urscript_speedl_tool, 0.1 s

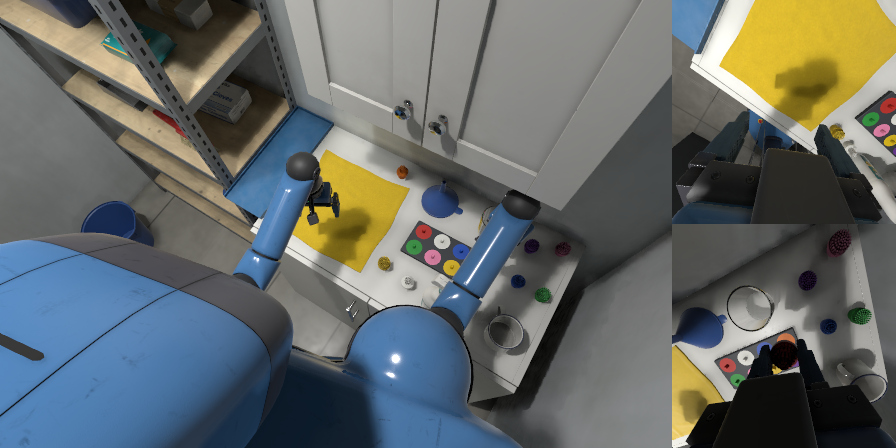R 315 1086 439, 8 99 10, 68 2 -74, 36. L -171 1057 524, 0 100 0, 100 0 -8, 94. Base. Camera 1246, -10 91 41, 99 11 0

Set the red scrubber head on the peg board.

speedl(in_tool([-0.093, -0.200, 0.001, -0.20, 0.07, 0.25]), a=5) # right
rq_move(184) # right
speedl(in_tool([0.000, 0.000, 0.000, 0.00, 0.00, 0.00]), a=5) # left
rq_move(0) # left
set_base([0.000, 0.000, 0.00])
